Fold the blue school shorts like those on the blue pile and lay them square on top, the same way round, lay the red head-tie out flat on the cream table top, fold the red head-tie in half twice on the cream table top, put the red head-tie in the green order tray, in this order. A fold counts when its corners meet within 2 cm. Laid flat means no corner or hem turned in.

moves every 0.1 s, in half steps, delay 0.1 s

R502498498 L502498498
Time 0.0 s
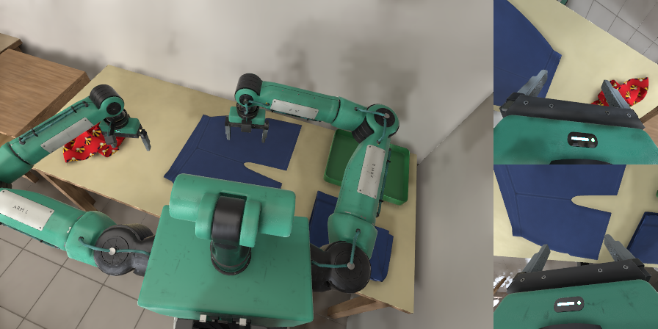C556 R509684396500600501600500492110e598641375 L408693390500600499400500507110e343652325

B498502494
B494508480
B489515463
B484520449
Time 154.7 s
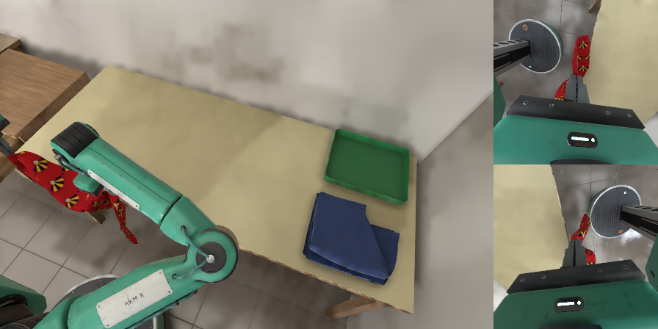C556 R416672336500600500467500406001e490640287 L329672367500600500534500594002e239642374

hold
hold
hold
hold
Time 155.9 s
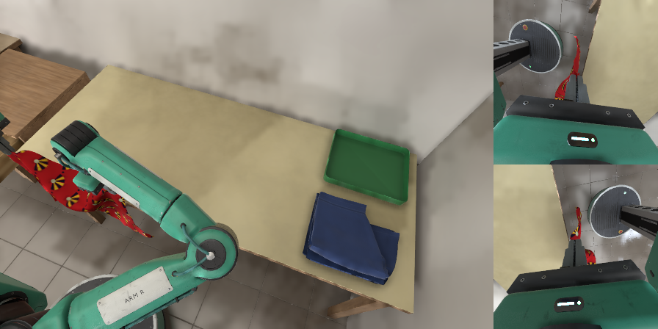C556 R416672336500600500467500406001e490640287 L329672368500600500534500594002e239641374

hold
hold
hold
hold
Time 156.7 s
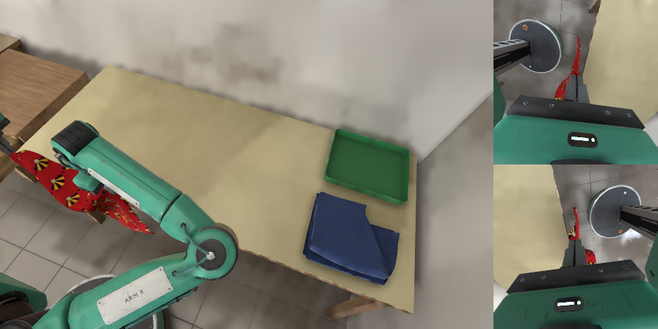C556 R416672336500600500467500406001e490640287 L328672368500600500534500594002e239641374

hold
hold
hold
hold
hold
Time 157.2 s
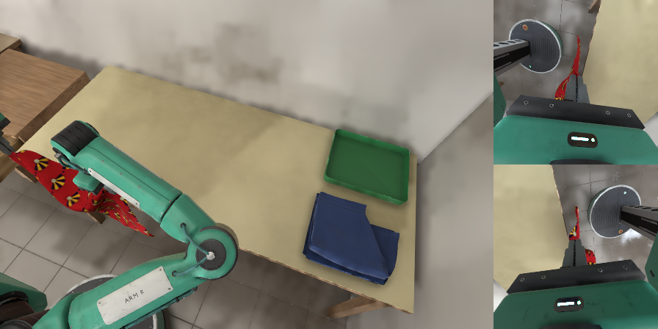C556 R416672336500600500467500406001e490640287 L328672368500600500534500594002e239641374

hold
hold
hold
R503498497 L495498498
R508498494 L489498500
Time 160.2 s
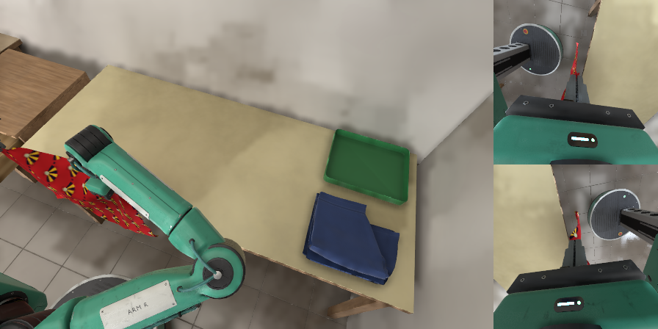C556 R424672333500600500467500406001e494643279 L320672371500600500534500594002e231644371

hold
R501500497 L497498499
R505500496 L494498501
R508498494 L491498500
R508498494 L489498500
R508498494 L489498500
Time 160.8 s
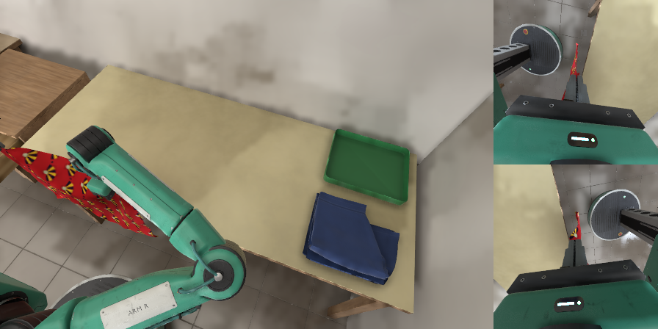C556 R425672333500600500467500406001e494643278 L319672371500600499534500594002e230644370

R508498494 L490498502501500502500
R511500495 L490498502
R511500495 L489498500
R506498495 L491498500502500499500
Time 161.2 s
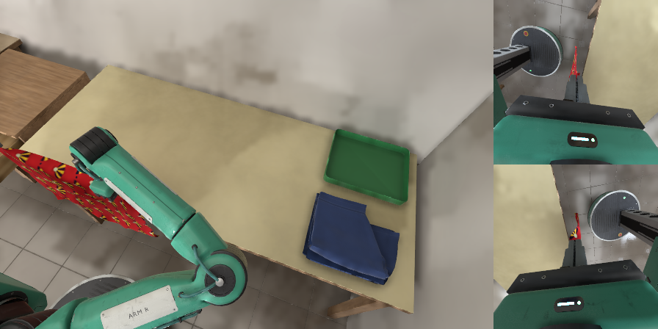C556 R427672332500600500467500406001e495644276 L317672372500600500534500594002e228645369

hold
hold
hold
hold
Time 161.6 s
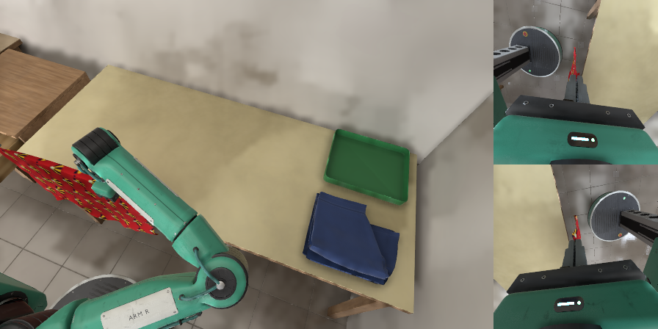C556 R428672332500600500467500406001e496644275 L316672372500600500534500594002e227645369

hold
hold
hold
hold
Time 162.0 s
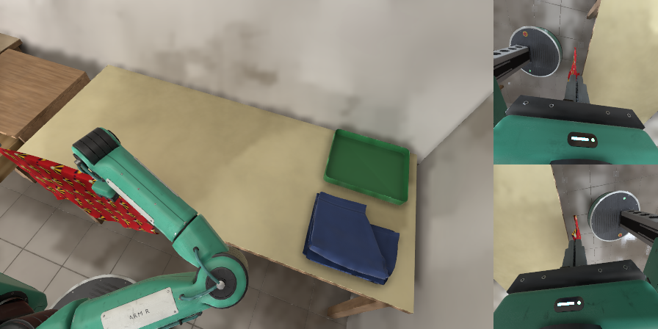C556 R428672332500600500467500406001e496644275 L316672372500600500534500594002e227645369

hold
hold
hold
hold
R501516502 L501516502
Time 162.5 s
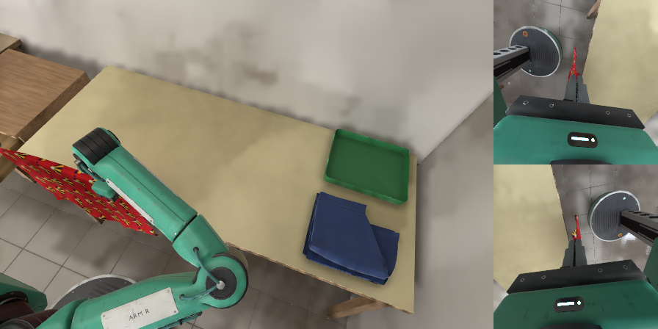C556 R428672332500600500467500406001e496644275 L316672372500600500534500594002e227645369

R501538506 L502536505
R503560512 L505560511
R506572517 L505574515
R506580517 L506580517
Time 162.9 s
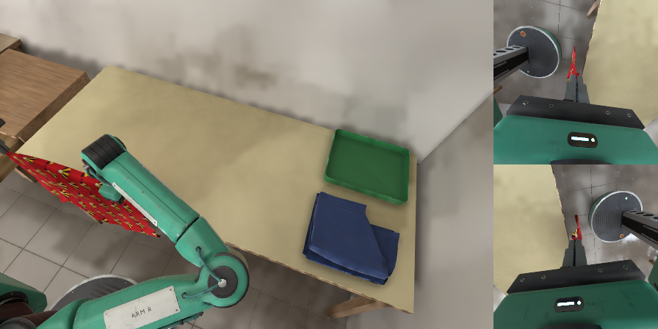C556 R428680334500600500467500406001e496648276 L317680374500600500534500594002e227649369

R506582517 L507580516500500500500
R506582517e503532501 L507582516e502532505
R505580515 L507578516e502526504
R504572514502502499500 L505570515
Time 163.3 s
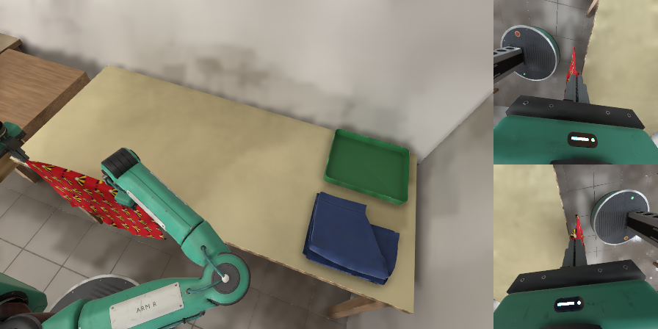C556 R430700339500600499467499406001e497656276 L319700378499600500534501594002e227657370

R504562514 L503562512
R504544509 L503546507
R502532505 L502532505
R501514502 L501514502
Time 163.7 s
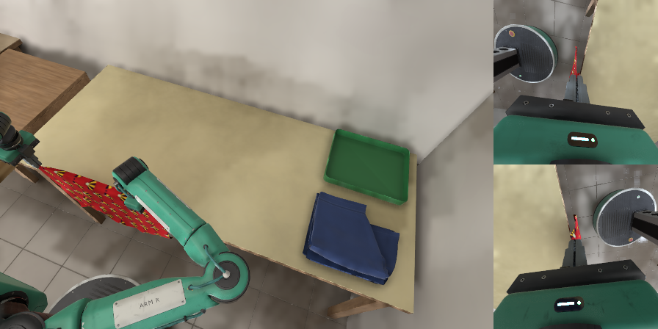C556 R431712342500600500466500406001e497662277 L320713381500600500534500594002e228662371

hold
R499498498
hold
hold
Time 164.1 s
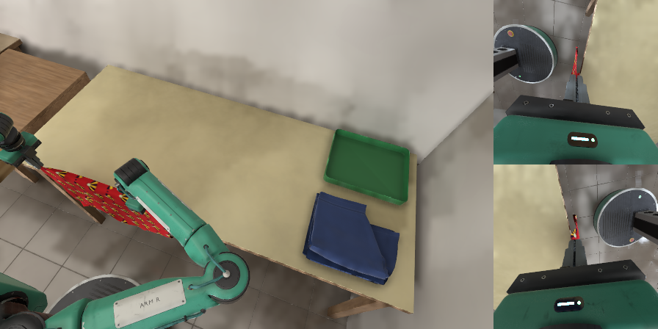C556 R431714342500600500466500406001e497663277 L320714381500600500534500594002e228663371

hold
hold
B503500500
B510500500
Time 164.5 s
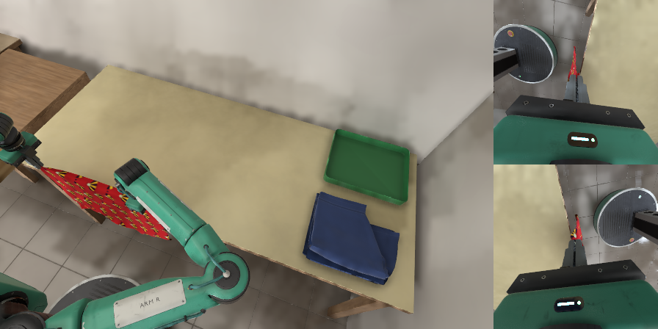C556 R431714342500600500466500406001e497663277 L320714381500600500534500594002e228663371

B520500500
B530500500
B538500500
B545501499
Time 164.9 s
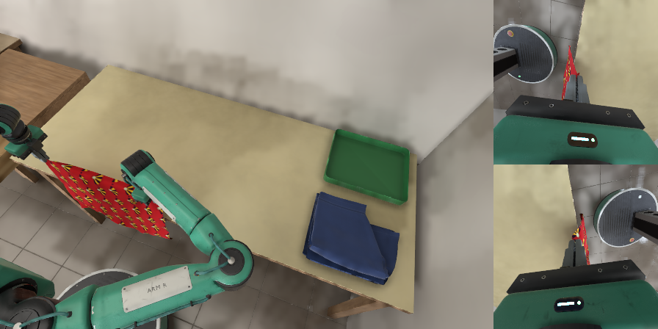C556 R434714351500600500466500406001e499663285 L324714391500600500534500594002e231663378

B551501499
B554500500
B557500500
B557500500
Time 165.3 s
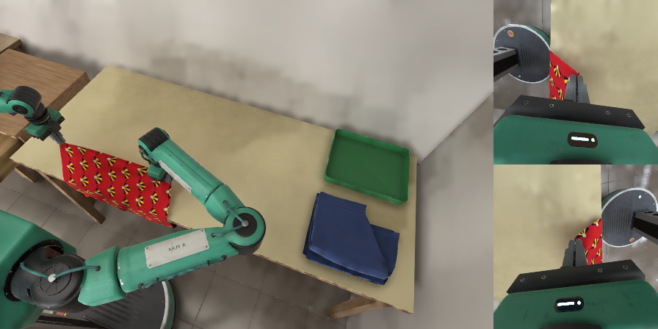C556 R441714370500600500466500406001e506663305 L330714409500600500534500594002e238663399

B556501499
B552501499
B546500500
B539500500
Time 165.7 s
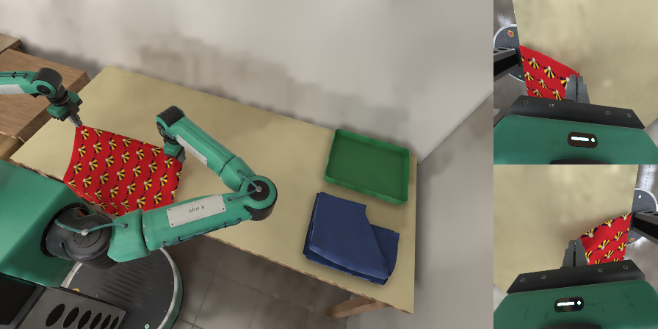C556 R450714395500600500465500406001e514663327 L339714435500600500534500594002e246663421

B530500500
B522500500
B512500500
hold
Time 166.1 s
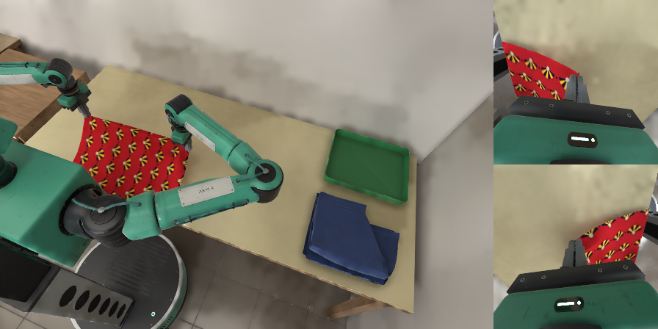C556 R454714406500600500465500406001e519662340 L343714446500600500534500594002e250663434

hold
hold
hold
hold
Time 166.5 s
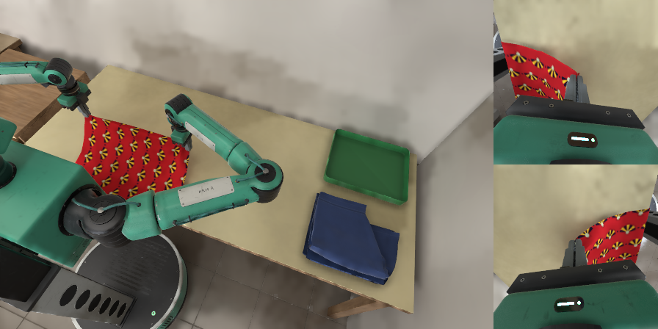C556 R454714406500600500465500406001e519662341 L343714445500600500534500594002e250663435

hold
hold
hold
hold
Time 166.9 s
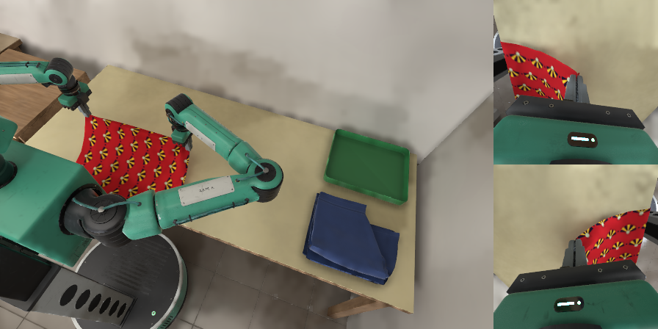C556 R454714406500600500465500406001e519663341 L343714446500600500534500594002e251663435

L499498498
hold
hold
hold
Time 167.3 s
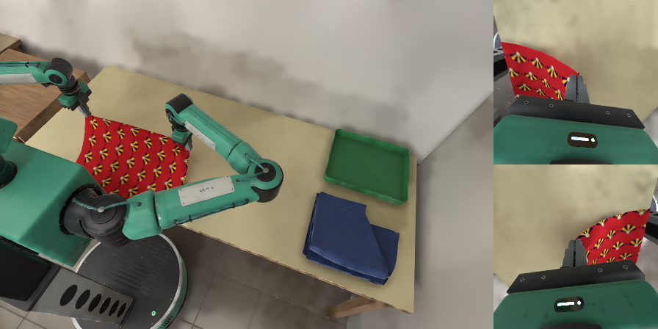C556 R454714406500600500465500406001e519663341 L343714446500600500534500594002e251663435

hold
hold
hold
hold
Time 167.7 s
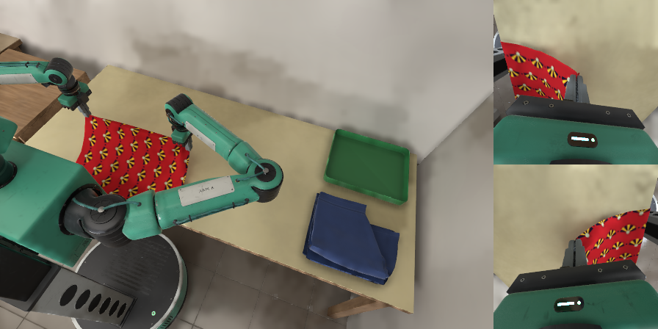C556 R454714406500600500465500406001e519663341 L343714446500600500534500594002e251663435

hold
R503504507 L503504507
R507510519498500501500e495500513 L507512521498500501500e510498508
R513520534496500502500e492504521 L511520534496500502500
R516526543496500502500e490510527 L515524542496500502500
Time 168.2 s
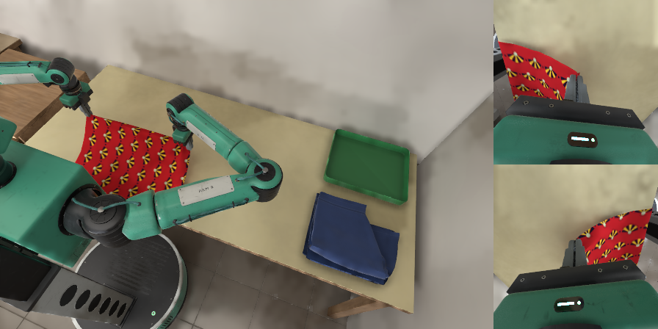C556 R454715408500600499465499406001e519663342 L344715448500600499534501594002e252663436

R516528545496498502500e486514533 L516528545496498502500
R517524547496498502500e489510529 L517526547496498502500
R516524545496500502500 L515524546496500502500
R517524547496500502500 L515524546496500502500
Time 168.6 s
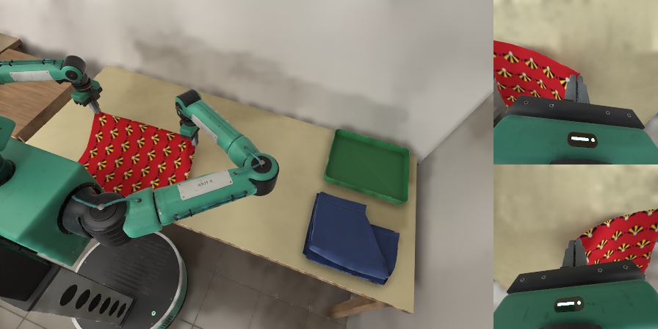C556 R458721418498600496466495406001e517665348 L348721458498600495533505594002e257665440

R517526547496498502500 L516526545496500502500
R517526547496498500500 L516526545496500502500
R517524547496500500500 L517524547496500502500
R517524547496500502500 L515524548496500502500
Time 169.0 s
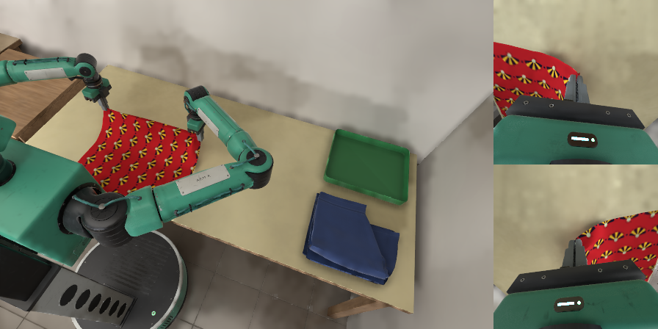C556 R462727429497600492467491406001e513667355 L351727468497600492534509594002e264668443

R517524547496500502500 L515524548496500502500
R518524549495500502500 L518522549495498502500
R519522551493500503500 L519522551493498503500e554508517
R519520551492500502500 L517522552493500503500e558506517
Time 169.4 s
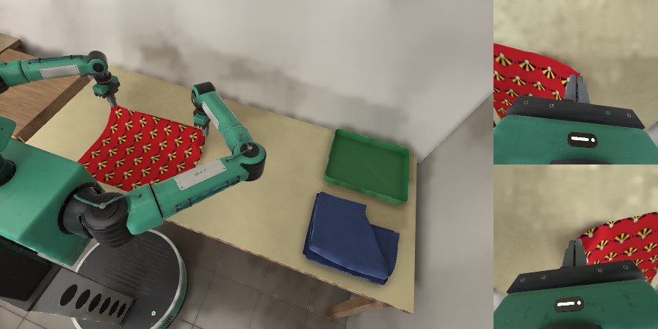C556 R466733440495599487467486407001e508670363 L355732480495599487533514593002e273671446

R517520552492500502500 L517522552493500503500
R515522548492500502500 L515524548493500503500
R516526543493500503500 L514526544493500503500
R515528537493498503500 L513528538493500503500
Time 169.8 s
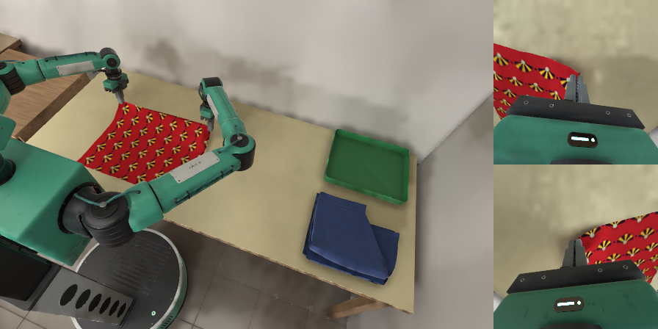C556 R470738452493598480467479408001e500673374 L360738491493598480533521592002e286673450

R511530530494498501500 L511532530495500502500
R507532521496500500500 L507532521496500502500
R503528512496500502500 L501526513496500502500
R502518505498500501500 L501520506
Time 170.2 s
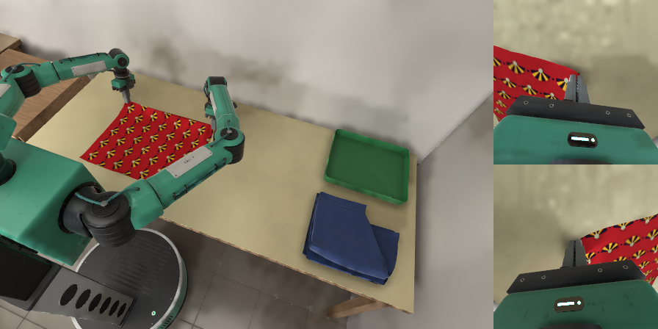C556 R473745459491596475468474409001e493676382 L362745498491596475532526591002e297677451

R501508502 L501510502
R499502498
hold
hold
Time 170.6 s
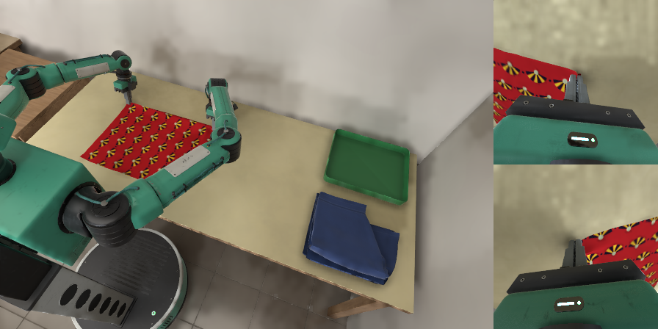C556 R473748460491596474468473409001e491678383 L363748500491596474532527591002e299679451

R501498502504500498534 L499500503504500498534
R502498505512500497500 L501500506512500497500
R505498511519500493500 L502500510519500493500
R508498514523500492500 L505498515523500492500e479492498
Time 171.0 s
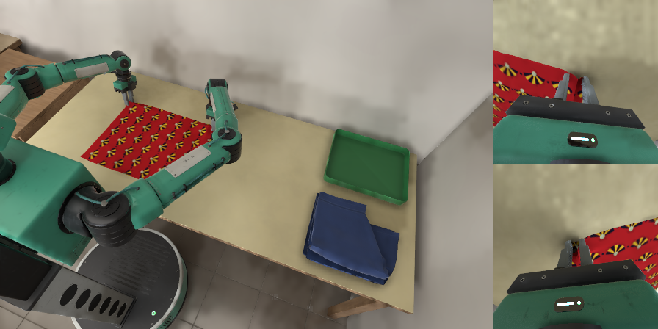C556 R473748461492597478467477408025e492678382 L363748501492597478532523592036e298678451

R510498517523500492500 L505498520523500492500
R511498519521500493500 L506496523521502493500
R507498516517500494500 L504496518517500494500
R502494510512500497500 L502494510511500495500
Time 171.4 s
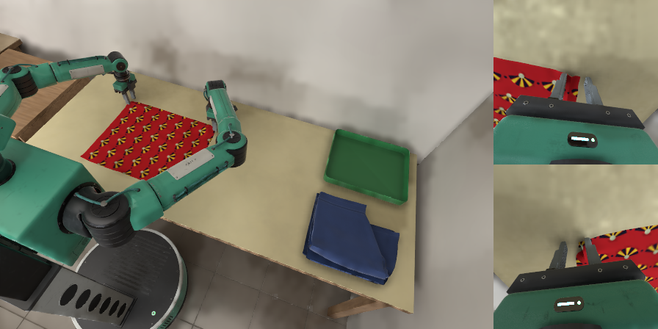C556 R476748465498600494466494406035e496677378 L364748505498600494534506594036e293677450

R502488504 L501490502505500498500
R502482499502500499500 L499484498
R500478496 L498478496
R499474494 L500472496
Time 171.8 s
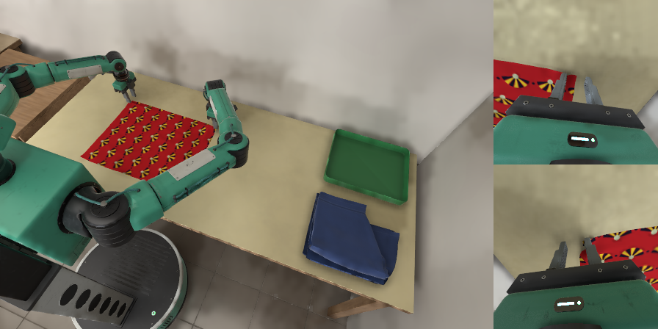C556 R476747467499600499466499406035e497676377 L364747507500600499534501594036e291676450

R498472495 L499470494
R498472495 L498472495
R498476495 L498478495
R498482496 L500482496
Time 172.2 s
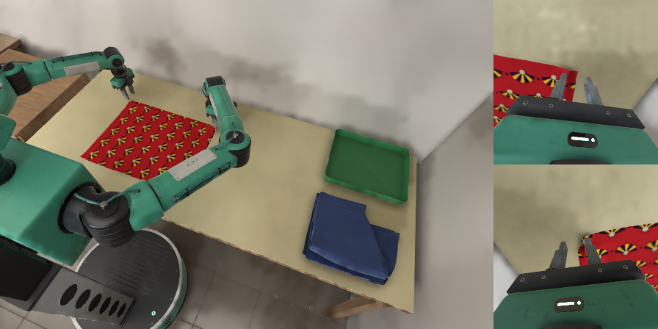C556 R476741466500600499467499406035e498673376 L364741506500600500534501594036e289674450

R498490496 L500490496
hold
hold
hold
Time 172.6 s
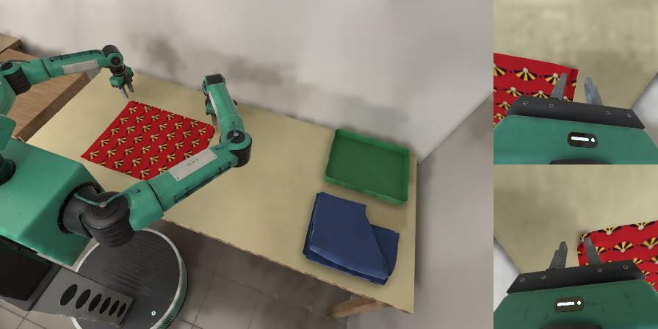C556 R476739465500600499467499406035e499672376 L364739505500600499534501594036e289673450

R498502501
R495506504
R493508508502500499500
R493510510
R493512508
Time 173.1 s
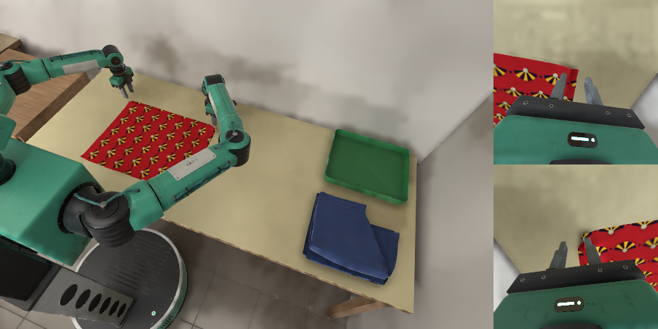C556 R475740466500600499466499406035e498673377 L364739505500600499534501594036e289673450

R493512503
R496512502
R497514499
R497516497
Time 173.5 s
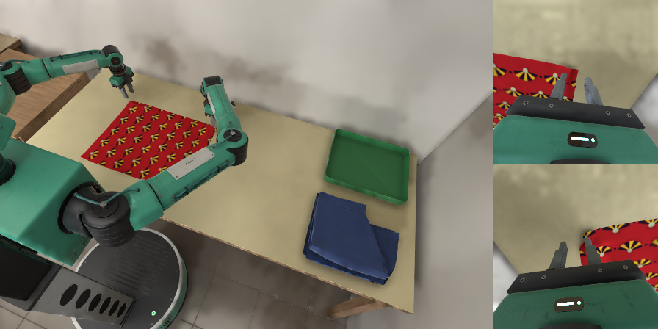C556 R474743468500600500466500406035e496675379 L364739505500600499534501594036e289673450

R498514495
R496512491
R496510486
R495508485
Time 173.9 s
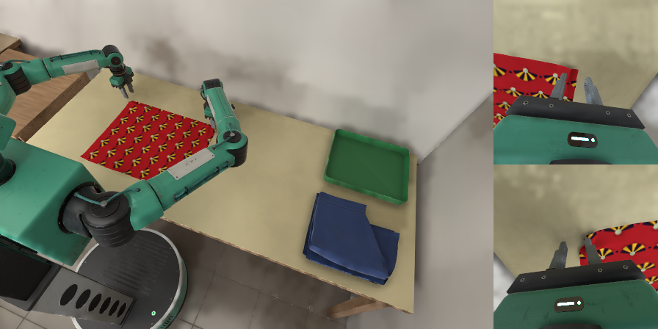C556 R473747467500600500466500406035e496676378 L364739505500600499534501594036e289673450

R494506483
R495506485
R497506488
R496504491
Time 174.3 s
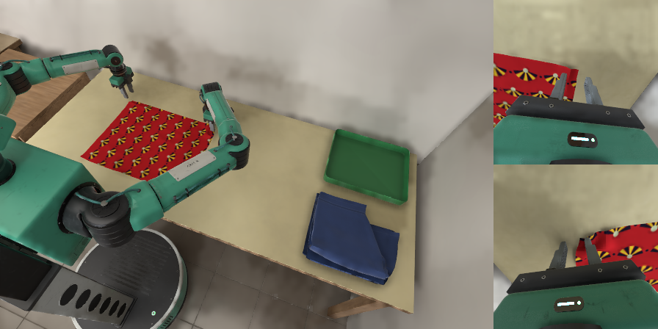C556 R472749464500600500466500406035e498677376 L364739505500600499534501594036e289673450

R497504493
hold
hold
hold
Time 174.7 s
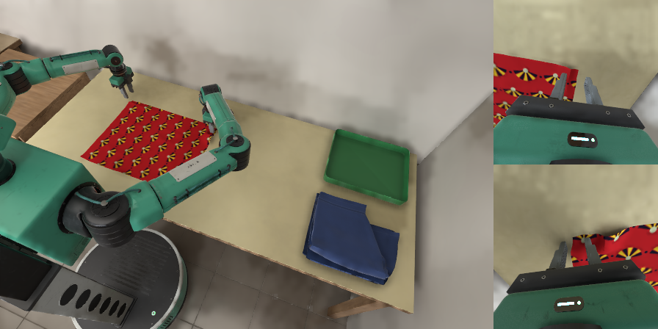C556 R472750463500600500466500406035e498678376 L364739505500600499534501594036e289673450

hold
R499500498
hold
R499502498
R499502498
R499502498
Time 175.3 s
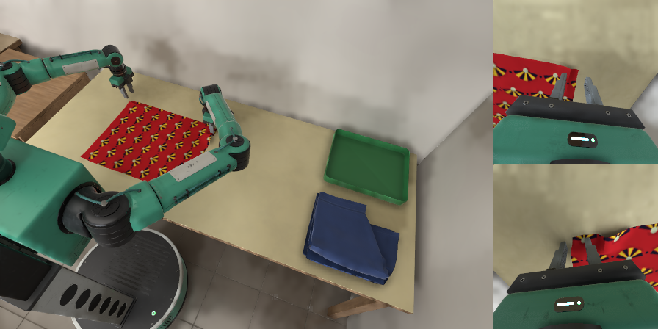C556 R472750463500600500466500406035e498678376 L364739505500600499534501594036e289673450

R502504499
R503502503
R505502506
R506502508
R506502508
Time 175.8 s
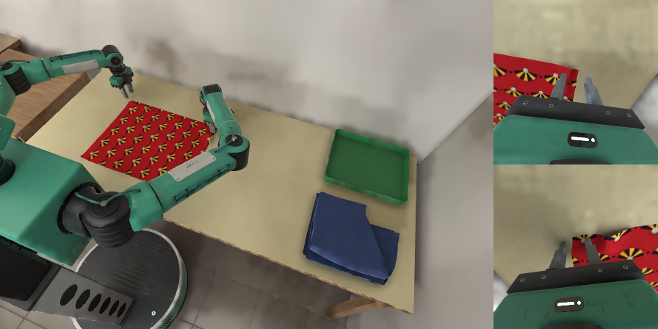C556 R473750464500600500467500406036e497678376 L364739505500600499534501594036e289673450

R506502508
R506500508502502499500
R506500508
R505502506
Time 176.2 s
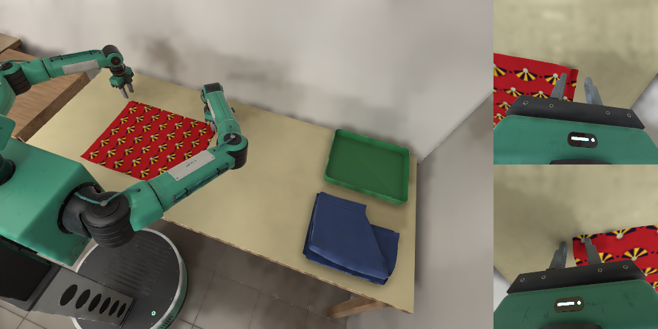C556 R474750466500600500466500406036e496678378 L364739505500600499534501594036e289673450

hold
hold
hold
R499486498
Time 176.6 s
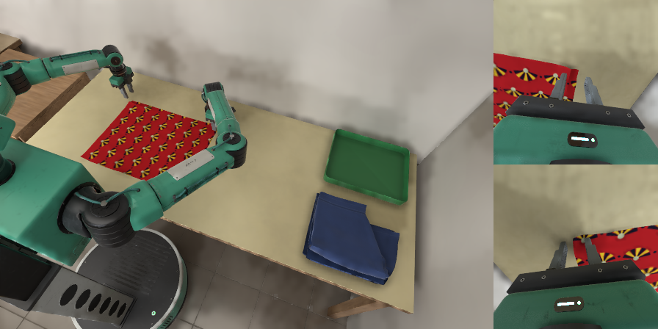C556 R474750467500600500466500406036e495678378 L364739505500600499534501594036e289673450

R497472497
R494466496
R494466492
R492466488
